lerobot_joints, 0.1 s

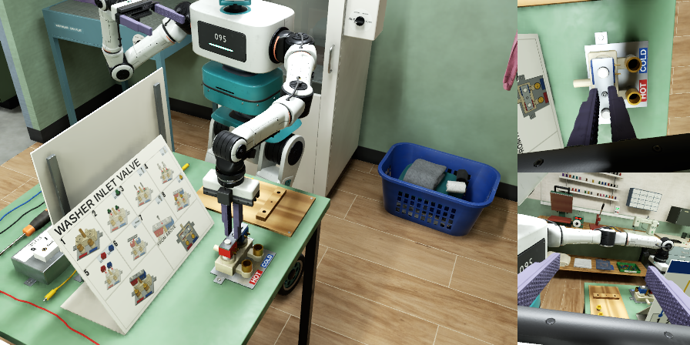R joints 45 34 5 128 -60 80 -12, 306 -82 429, -2 99 -12, 100 3 3, 128. L joints 88 35 -81 35 -97 94 -166, 611 428 95, -1 0 -100, -26 97 0, 14. Torso joints 377. Base. Camera 1347 1070 992, -64 -49 -59, -61 79 0
{"right_j1.pos": 45.3, "right_j2.pos": 33.8, "right_j3.pos": 4.8, "right_j4.pos": 128.1, "right_j5.pos": -59.6, "right_j6.pos": 80.1, "right_j7.pos": -11.8, "right_grip.pos": 100, "left_j1.pos": 88.2, "left_j2.pos": 35.5, "left_j3.pos": -81.0, "left_j4.pos": 35.1, "left_j5.pos": -97.3, "left_j6.pos": 93.8, "left_j7.pos": -165.7, "left_grip.pos": 11, "t1.pos": 377.2, "forward.pos": 0.0, "left.pos": 0.0, "turn_left.pos": 0.0}

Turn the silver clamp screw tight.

{"right_j1.pos": 45.3, "right_j2.pos": 33.8, "right_j3.pos": 4.8, "right_j4.pos": 128.1, "right_j5.pos": -59.6, "right_j6.pos": 80.1, "right_j7.pos": -11.8, "right_grip.pos": 100, "left_j1.pos": 88.1, "left_j2.pos": 35.8, "left_j3.pos": -80.6, "left_j4.pos": 35.6, "left_j5.pos": -97.3, "left_j6.pos": 93.7, "left_j7.pos": -154.7, "left_grip.pos": 11, "t1.pos": 377.2, "forward.pos": -0.2, "left.pos": 0.0, "turn_left.pos": 0.0}
